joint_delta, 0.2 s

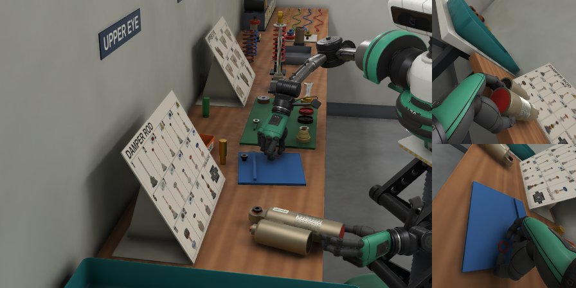R joints 37 83 -38 128 74 -46 4, 446 -231 5, 1 0 -100, 77 64 0, 20, tips 17 22 106, 17 71 107, 7 44 75, -10 40 66, -22 39 60. L joints -13 25 2 118 4 0 110, 521 235 26, 69 -72 1, -72 -69 -1, 49, tips 15 -14 124, 24 -79 125, 6 -78 125, -10 -43 56, -22 -42 51. Torso joints 173. Base. Camera 1161 1252 767, -30 -87 -40, -94 33 0

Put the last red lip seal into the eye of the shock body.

R498498498498497502499501t500500500i500500500m500500500r499500500l500500500 L501499499500499500499486t505458486i498523495m500521494r500500500l500500500 B500500500
